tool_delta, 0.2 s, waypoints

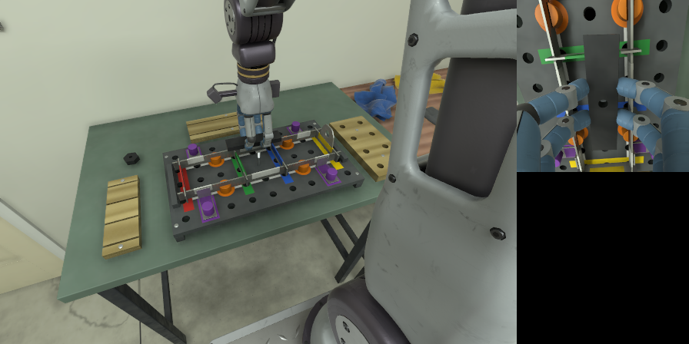R -10 368 448, -1 100 0, -27 0 96, 23, tips 18 -19 145, 18 20 145, -18 20 145, -18 -19 145. Camera 461, 0 73 68, 100 0 0

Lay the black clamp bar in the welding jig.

R490492507500499493485t500530484i500458475m500458476r500541476
